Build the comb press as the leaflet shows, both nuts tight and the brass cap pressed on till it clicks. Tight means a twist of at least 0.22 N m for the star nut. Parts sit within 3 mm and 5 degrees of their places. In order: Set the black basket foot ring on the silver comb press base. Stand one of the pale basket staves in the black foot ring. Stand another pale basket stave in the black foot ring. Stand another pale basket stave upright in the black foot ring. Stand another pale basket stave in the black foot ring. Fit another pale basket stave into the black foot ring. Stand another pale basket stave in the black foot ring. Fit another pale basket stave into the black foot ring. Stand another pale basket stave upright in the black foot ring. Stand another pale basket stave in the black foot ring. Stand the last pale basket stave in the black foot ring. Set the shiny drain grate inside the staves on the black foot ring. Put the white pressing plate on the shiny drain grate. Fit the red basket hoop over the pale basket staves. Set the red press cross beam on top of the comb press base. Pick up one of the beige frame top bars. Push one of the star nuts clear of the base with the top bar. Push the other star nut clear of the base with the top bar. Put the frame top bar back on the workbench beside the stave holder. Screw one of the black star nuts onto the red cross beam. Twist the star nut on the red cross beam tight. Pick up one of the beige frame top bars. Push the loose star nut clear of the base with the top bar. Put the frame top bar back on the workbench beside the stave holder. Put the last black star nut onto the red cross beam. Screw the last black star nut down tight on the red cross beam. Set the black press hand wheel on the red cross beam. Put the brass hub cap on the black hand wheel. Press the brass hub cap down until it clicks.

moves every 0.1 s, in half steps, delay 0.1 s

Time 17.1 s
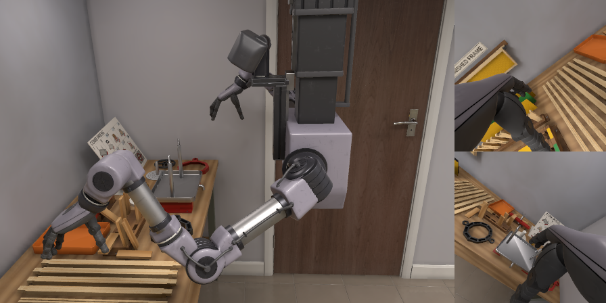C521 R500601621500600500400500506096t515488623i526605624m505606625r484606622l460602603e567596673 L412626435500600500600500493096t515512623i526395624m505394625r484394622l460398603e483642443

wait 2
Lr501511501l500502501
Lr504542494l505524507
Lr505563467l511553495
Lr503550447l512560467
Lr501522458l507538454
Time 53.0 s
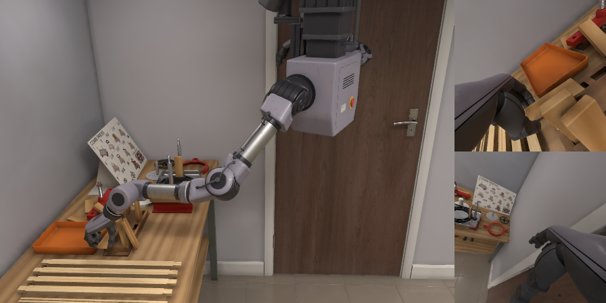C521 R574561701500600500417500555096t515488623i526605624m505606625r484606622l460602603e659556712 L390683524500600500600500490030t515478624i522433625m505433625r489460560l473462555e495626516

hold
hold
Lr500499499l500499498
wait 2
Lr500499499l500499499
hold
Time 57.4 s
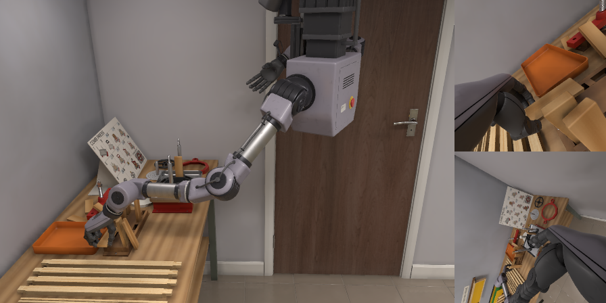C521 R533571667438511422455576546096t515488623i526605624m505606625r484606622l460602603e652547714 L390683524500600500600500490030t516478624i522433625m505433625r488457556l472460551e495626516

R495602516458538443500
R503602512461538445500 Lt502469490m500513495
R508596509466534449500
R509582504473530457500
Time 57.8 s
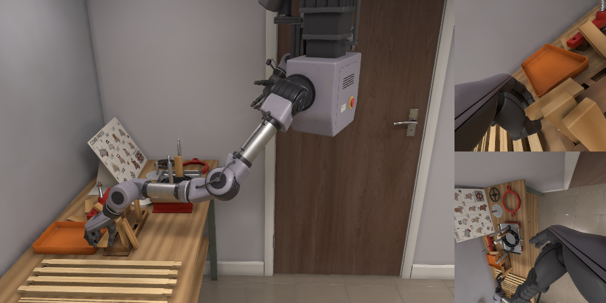C521 R532593671424516437500597524096t515488623i526605624m505606625r484606622l460602603e642535715 L390683524500600500600500490030t515478624i522433625m505433625r488457556l472460551e495626516

R509566502479524464500
R508544499488516476500
R506522499495508486500
R503508500
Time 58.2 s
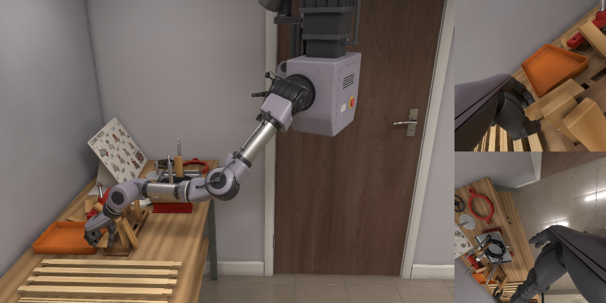C521 R533605672420524445523597509096t515488623i526605624m505606625r484606622l460602603e633530716 L390683524500600500600500490030t514478624i522433625m505433625r488457556l472460551e495626516

hold
hold
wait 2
R497498500497502500500
R494498501493506502500
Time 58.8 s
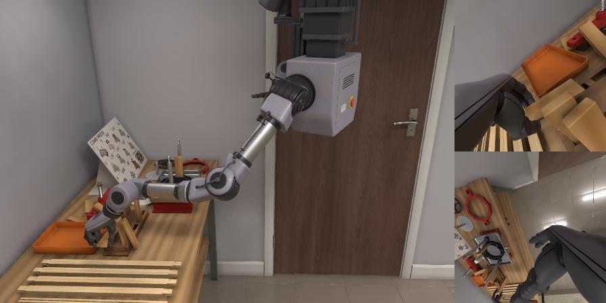C521 R534606672420526446525596508096t515488623i526605624m505606625r484606622l460602603e631529716 L390683524500600500600500490030t514478624i522433625m505433625r488457556l472460551e495626516

R492498504486512505500 Lt505469490
R488496506481518506500
R486496509475524506500
R485496514470530507500
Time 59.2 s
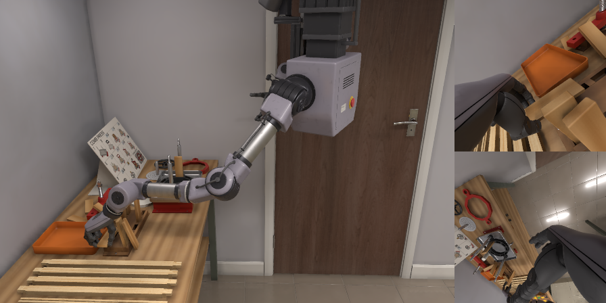C521 R531605673414517452522597495096t515488623i526605624m505606625r484606622l460602603e634534717 L390683524500600500600500490030t516478624i522433625m505433625r488457556l472460551e495626516

R486496519464536508500
R484498525458540506500
R486502532452544507500
R490508543448550506500
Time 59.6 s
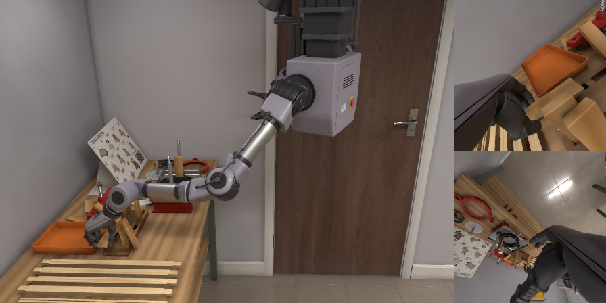C521 R528604678403502475512592463096t515488623i526605624m505606625r484606622l460602603e641547720 L390683524500600500600500490030t516478624i522433625m505433625r488457556l472460551e495626516

R495514549445554506500
R502522557442558504500
R511534561436560502500
R522548564433562499500
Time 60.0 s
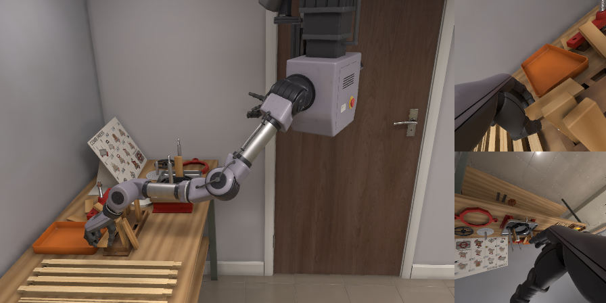C521 R527607691401497516486569429096t515488623i526605624m505606625r484606622l460602603e651567717 L390683524500600500600500490030t516478624i522433625m505433625r488457556l472460551e495626516

R533562565430566500500
R546576562430568497500
R557588553426568495500
R566598542425568493500
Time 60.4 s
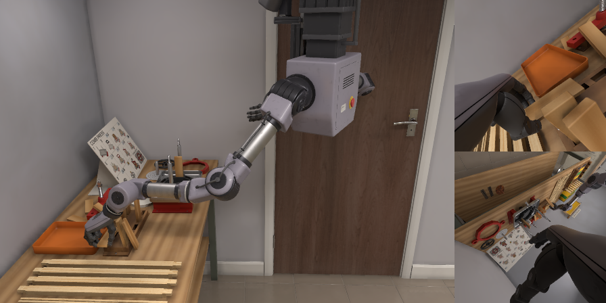C521 R534619704416513553453533418096t515488623i526605624m505606625r484606622l460602603e664589705 L390683524500600500600500490030t516478624i522433625m505433625r488457556l472460551e495626516

R575606527425566493500e550584395
R582612511428564493500
R586614492426564492500
R588612476429564491500
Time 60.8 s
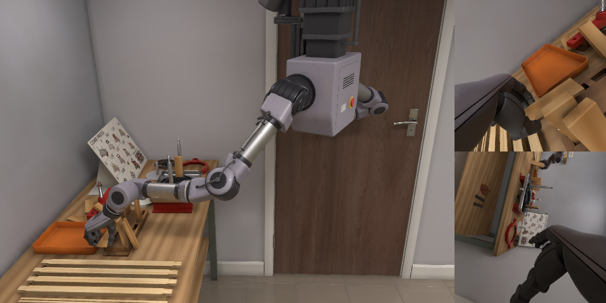C521 R553647711453556568415493448096t515488623i526605624m505606625r484606622l460602603e674607683 L390683524500600500600500490030t516478624i522433625m505433625r488457556l472460551e495626516

R585606461432560491500
R584602445432558491500 L500500500
R575590437439552491500
R570580430442550491500
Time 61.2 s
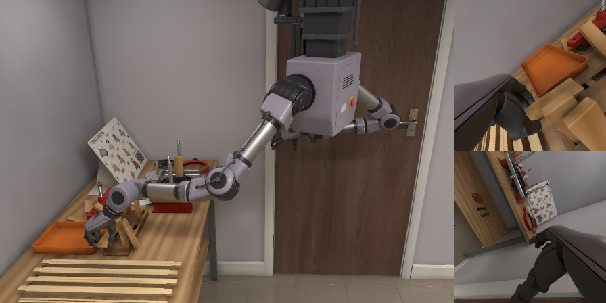C521 R572670701483588545402483496096t515488623i526605624m505606625r484606622l460602603e679617658 L390683524500600500600500490030t516478624i522433625m505433625r488457556l472460551e495626516

R561570423443546492500 Lt503469490
R552558424450542493500
R545550427455538493500
R535538431461532495500
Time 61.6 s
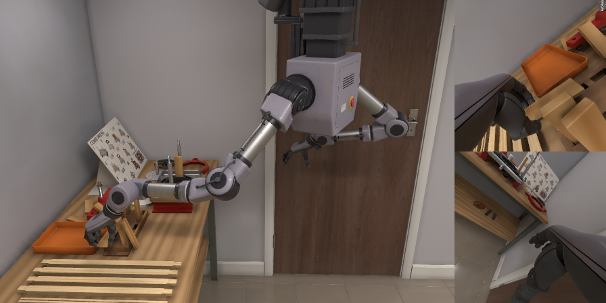C521 R584683686496599515405492529096t515488623i526605624m505606625r484606622l460602603e679619635 L390683524500600500600500490030t515478624i522433625m505433625r488457556l472460551e495626516

R527528440466528495500
R521522448474522495500
R516516459480516497500
R512510474486512499500
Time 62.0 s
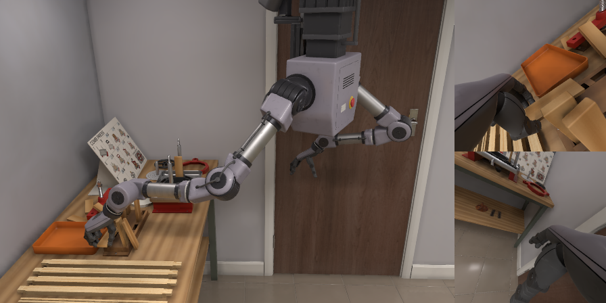C521 R591691670500599489414505550096t515488623i526605624m505606625r484606622l460602603e676619621 L390683524500600500600500490030t515478624i522433625m505433625r488457556l472460551e495626516

R505506486491506498500
hold
R500500500500500500500
hold
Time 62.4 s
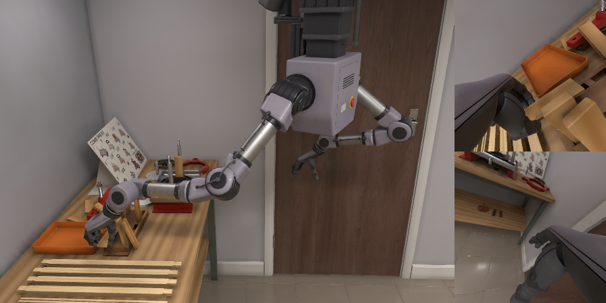C521 R592692667500599483416509553096t515488623i526605624m505606625r484606622l460602603e676618618 L390683524500600500600500490030t515478624i522433625m505433625r488457556l472460551e495626516

hold
L495484504495500504500
L491466508488500506500
L492438521483500510500
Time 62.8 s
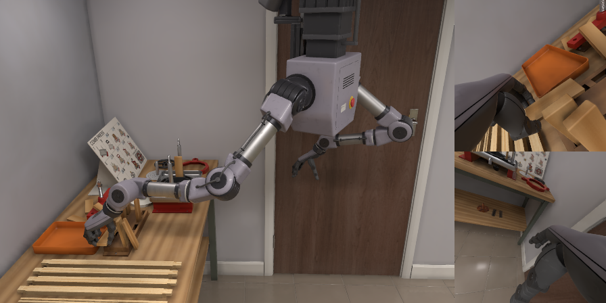C521 R592692667500599484416508553096t515488623i526605624m505606625r484606622l460602603e676618618 L389680524498600498600502490030t515478624i522433625m505433625r488457556l472460551e495626516

L496418532480502510500
L515410544477508508500
L536416552474512505500
R500500500 L558434556466516505500
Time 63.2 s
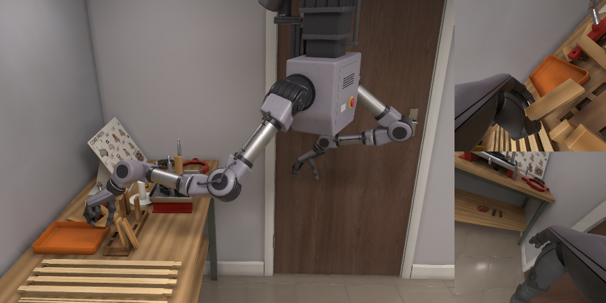C521 R592692667500599484416508553096t515488623i526605624m505606625r484606622l460602603e676618618 L391664531491598483599506486030t515478624i522433625m505433625r488457556l472460551e497627516

L575454554461520505500
L589476545455520506500
L597492534453520509500
L604500528453520512500
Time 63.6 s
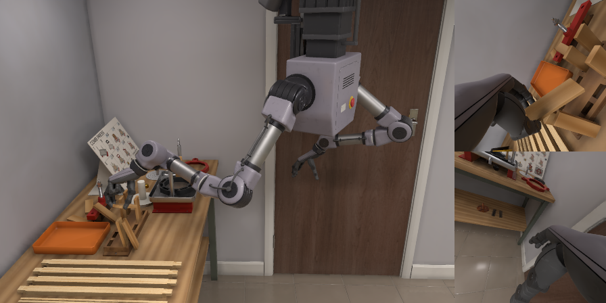C521 R592692667500599484416508553096t515488623i526605624m505606625r484606622l460602603e676618618 L404655540483590460596506473030t515478624i522433625m505433625r488457556l472460551e505634517

L600502523459518511500
L581500516470512510500
L556498509480508507500
L528498503488504503500
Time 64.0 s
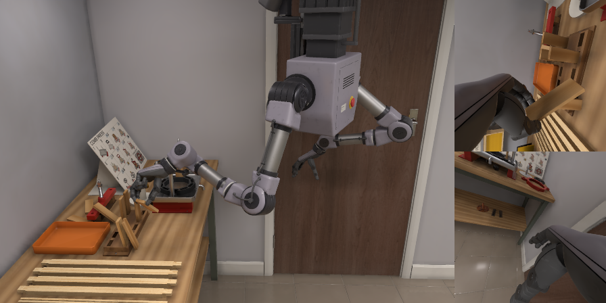C521 R592692668500599484416509553096t515488623i526605624m505606625r484606622l460602603e676618618 L425653544468572438591506460030t515478624i522433625m505433625r488457556l472460551e523644522

hold
hold
hold
B500499500
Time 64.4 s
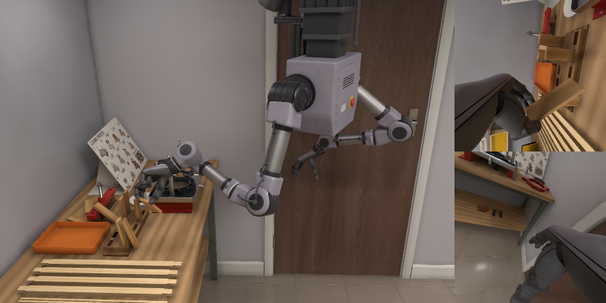C521 R592692667500599484416508553096t515488623i526605624m505606625r484606622l460602603e676618618 L426653544467570436591505458030t515478624i522433625m505433625r488457556l472460551e527646523

B502492500
B505478500
B507462500
B509451500
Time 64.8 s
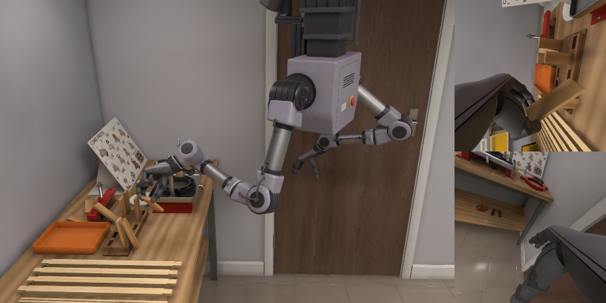C521 R594692672500599484416508553096t515488623i526605624m505606625r484606622l460602603e677618622 L428653549467570436591505458030t515478624i522433625m505433625r488457556l472460551e529646526

B511445500
L500500500 B512443500
B511447499
B509458499
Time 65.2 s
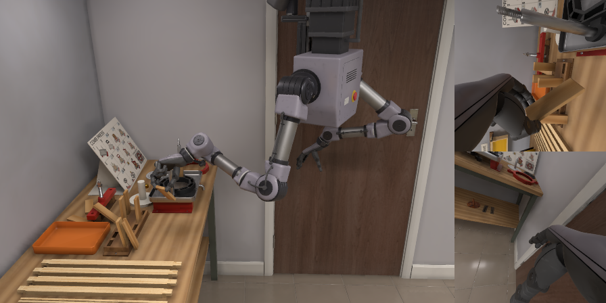C521 R603692695500599484416508553096t515488623i526605624m505606625r484606622l460602603e686618642 L438653571467570436591505458030t515478624i522433625m505433625r488457556l472460551e537646547

B506473500
B502489500
hold
hold
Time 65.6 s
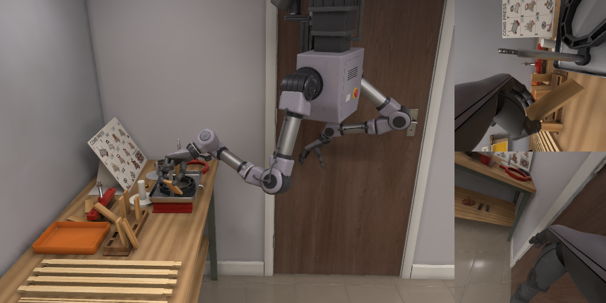C521 R607691705500599484416508554096t515488623i526605624m505606625r484606622l460602603e691618655 L442653581467570436591505458030t515478624i522433625m505433625r488457556l472460551e542646560

hold
hold
hold
L489488504496502502500
L476474509492504504500
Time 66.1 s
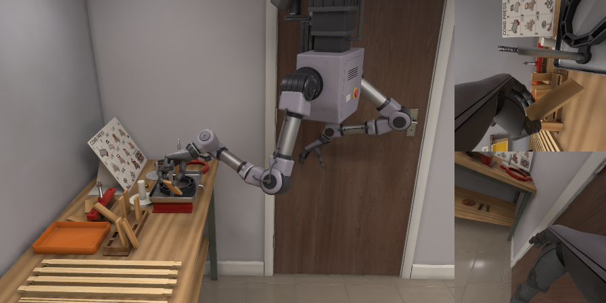C521 R607692704500599484416508554096t515488623i526605624m505606625r484606622l460602603e691618654 L441653580467570436591505458030t515478624i522433625m505433625r488457556l472460551e542646559

L456456522485506506500
L445448536478508509500
L439444554470512513500
L441450568465514516500
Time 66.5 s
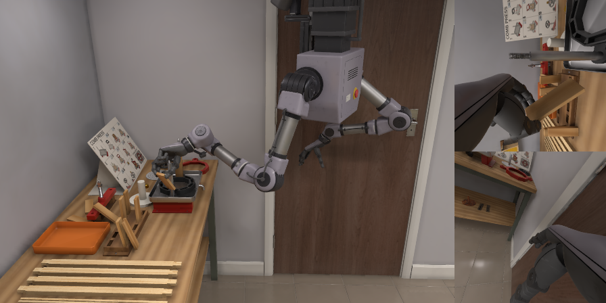C521 R607692703500599484416508554096t515488623i526605624m505606625r484606622l460602603e691618654 L435647583463563432589504455030t515478624i522433625m505433625r488457556l472460551e536646568

L450460580462516517500
L461472588461516518500
L478490596460514520500
L498510596461514518500
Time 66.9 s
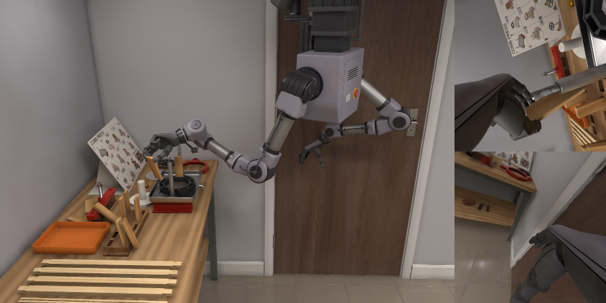C521 R607692704500599484416508554096t515488623i526605624m505606625r484606622l460602603e691618654 L422635600448537423583501444030t515478624i522433625m505433625r488457556l472460551e532646590

L522536584467510517500
L539558572473506520500
L543572555481506518500
L537568541488506516500
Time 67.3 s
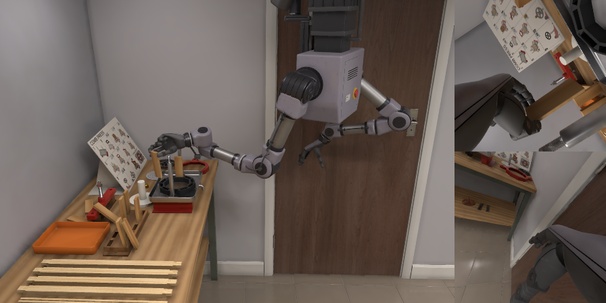C521 R607692704500599484416508554096t515488623i526605624m505606625r484606622l460602603e691618654 L425640619440510421579497439030t515478624i522433625m505433625r488457556l472460551e539647601

L523552520494504511500
L511536508498502506500
L503514500
hold
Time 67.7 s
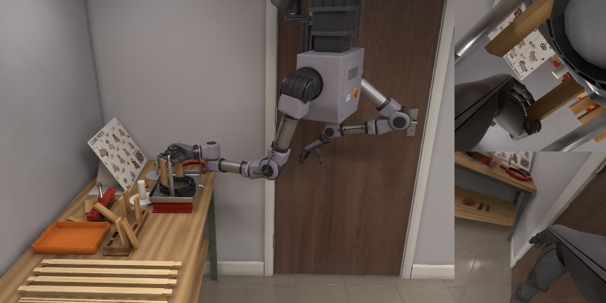C521 R607692704500599484416508554096t515488623i526605624m505606625r484606622l460602603e691618654 L430651625437500422578500437030t515478624i522433625m505433625r488457556l472460551e544649601

L500500500500502500500
L500500500
hold
hold
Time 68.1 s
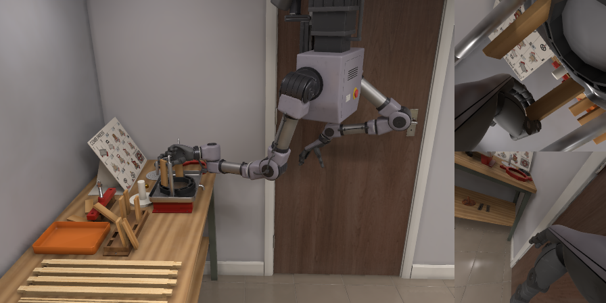C521 R607692704500599484416508554096t515488623i526605624m505606625r484606622l460602603e691618654 L430652625436500423577500436030t515478624i522433625m505433625r488457556l472460551e545649600

hold
L500500497500498500500
hold
Lt503469490i499517494m500512496
hold
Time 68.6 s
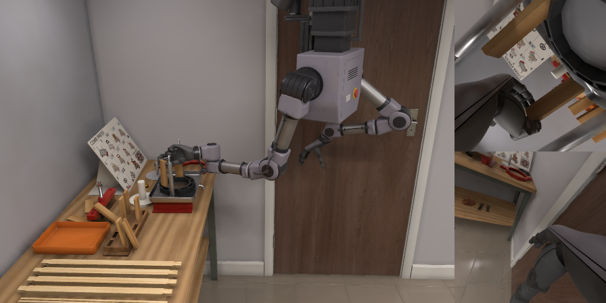C521 R607692704500599484416508554096t515488623i526605624m505606625r484606622l460602603e691618654 L430652624437500422578500437030t515478624i522433625m505433625r488457556l472460551e545649600

hold
L500502500
L500506500
L499510502500500497500
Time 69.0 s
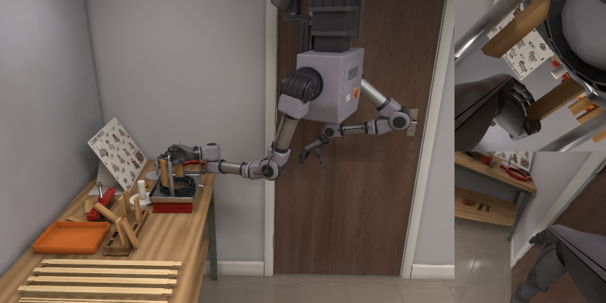C521 R607692704500599484416508554096t515488623i526605624m505606625r484606622l460602603e691618654 L430652624437500422578500437030t515478624i522433625m505433625r488457556l472460551e545649600

L499512502
L499512502501502498500
L500512500501502498500
L500512500
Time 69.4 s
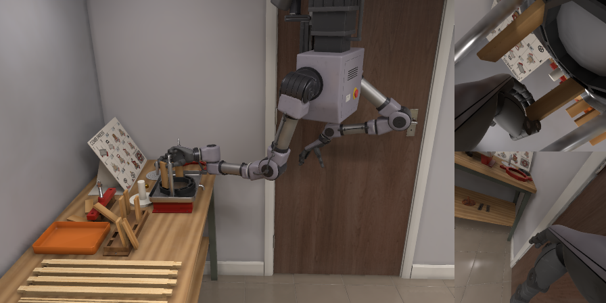C521 R607692704500599484416508554096t515488623i526605624m505606625r484606622l460602603e691618654 L430654625436501423577499436030t515478624i522433625m505433625r488457556l472460551e544649600

L500512500
L500512500
L501512498
L501512498
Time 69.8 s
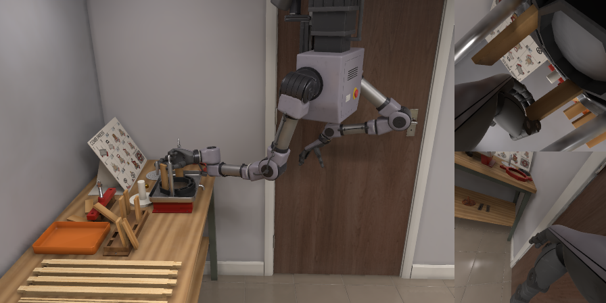C521 R607692704500599484416508554096t515488623i526605624m505606625r484606622l460602603e691618654 L430657625436501423577499436030t515478624i522433625m505433625r488457556l472460551e544649600

L500512500
L500512500
L500512500
L500512500
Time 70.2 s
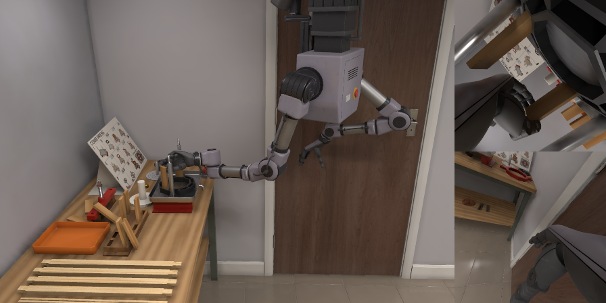C521 R607692704500599484416508554096t515488623i526605624m505606625r484606622l460602603e691618654 L430659625436501423577499436030t515478624i522433625m505433625r488457556l472460551e544649600

L500512500
L500500500
hold
hold
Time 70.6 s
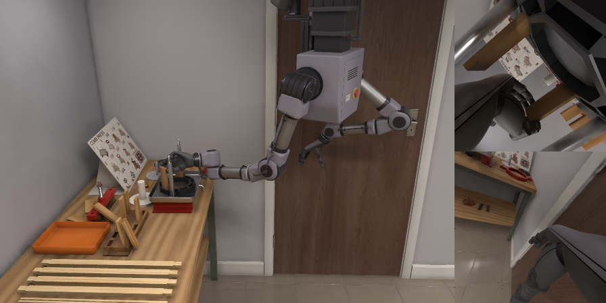C521 R607692704500599484416508554096t515488623i526605624m505606625r484606622l460602603e691618654 L430660624436501423577499436030t514478624i522433625m505433625r488457556l472460551e544649600

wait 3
Lt504472492i499516495
L500498497t502487497i500507498m500506498
Lt499500500i500499500m500499500
Lt499500500
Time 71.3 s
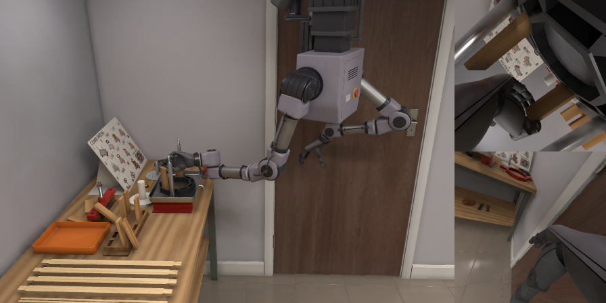C521 R607692704500599484416508554096t515488623i526605624m505606625r484606622l460602603e691618654 L430660624436501423577499436031t515478624i522433625m505433625r488457556l472460551e544649600

Lt499500500m500499500
L500498500t500500499i500499500m500499500
L500492500t500501500i500498500m500498500
L499482502t500505500i501494500m500494500r500501502l500501501
L497464500503498500500t501507500i501491500m500491500r500501505l500501504
